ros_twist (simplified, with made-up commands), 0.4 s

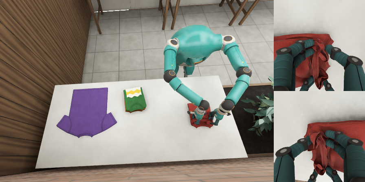R 680 -99 844, 19 5 -98, -97 14 -18, 25, tips 0 -22 145, 12 21 146, -12 20 146. L 694 31 845, 21 -7 -98, 97 -13 21, 24, tips 0 21 145, 12 -20 146, -12 -20 147. Base. Camera 923 -542 1963, -43 -1 -90, 6 100 -4

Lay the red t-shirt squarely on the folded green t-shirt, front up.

right_twist: {linear: {x: 0.029, y: -0.002, z: -0.001}, angular: {x: -0.01, y: -0.09, z: 0.00}}
right_gripper: {position: 0.028}
right_thumb: {thumb_x: 0.000, thumb_y: -0.002, thumb_z: 0.000}
right_index: {index_x: 0.000, index_y: 0.000, index_z: 0.000}
right_middle: {middle_x: 0.000, middle_y: 0.003, middle_z: 0.000}
left_twist: {linear: {x: 0.029, y: -0.001, z: 0.001}, angular: {x: -0.01, y: -0.08, z: 0.00}}
left_gripper: {position: 0.028}
left_thumb: {thumb_x: 0.000, thumb_y: 0.000, thumb_z: 0.000}
left_index: {index_x: 0.000, index_y: 0.000, index_z: 0.000}
left_middle: {middle_x: 0.000, middle_y: 0.000, middle_z: 0.000}
cmd_vel: {linear: {x: 0.000, y: 0.000}, angular: {z: 0.000}}
